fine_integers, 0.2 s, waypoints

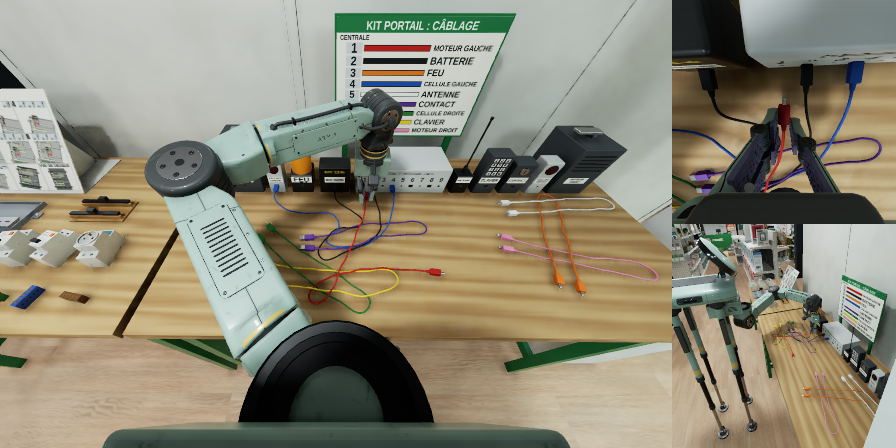R 715 -88 60, 8 0 -100, -6 -100 0, 14. Base. Head 0 50. Camera 233 0 510, 64 0 -77, 0 -100 0
71536,-8844,6029,-31374,872,-1266,1374,0,0,0,9,8785

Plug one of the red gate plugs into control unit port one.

72936,-8943,5129,-31390,130,-1372,0,-3,-1,0,6,8783
